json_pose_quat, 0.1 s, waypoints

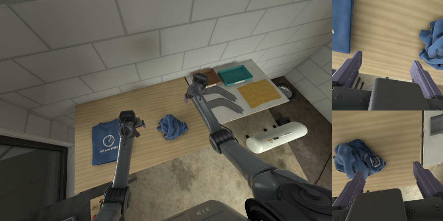R 564 -334 305, 0 0 -100, 0 -100 0, 94. L 496 103 247, 0 0 -100, 0 -100 0, 94. Base. Head -18 65. Camera 218 -19 1017, 40 -13 -90, -32 -95 0
{"right": {"position": [0.564, -0.334, 0.305], "rotation": [0.000, -1.000, 0.000, 0.000], "gripper": 0.094}, "left": {"position": [0.496, 0.103, 0.247], "rotation": [0.000, -1.000, 0.000, 0.000], "gripper": 0.094}, "base": [0.000, 0.000, 0.000], "head": [-0.321, 1.130]}

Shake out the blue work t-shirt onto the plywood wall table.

{}
